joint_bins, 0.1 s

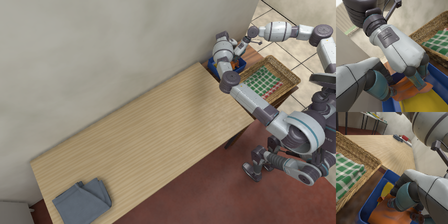R joints 122 41 -102 82 125 -57 -62, 799 -130 72, 0 0 -100, 0 100 0, 0, tips 21 47 154, 28 67 155, 9 66 156. L joints 119 8 -97 50 124 -60 -59, 891 -133 77, 1 0 -100, 1 100 0, 0, tips 22 -46 154, 28 -66 155, 3 -61 154. Torso joints 380. Base. Camera 144 966 1500, 37 -22 -90, -57 -82 -4

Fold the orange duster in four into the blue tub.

127 126 128 128 127 130 129 0 128 128 128 128 128 128 128 128 128 127 130 128 130 127 129 127 0 128 128 128 128 128 128 128 128 128 129 128 128 128
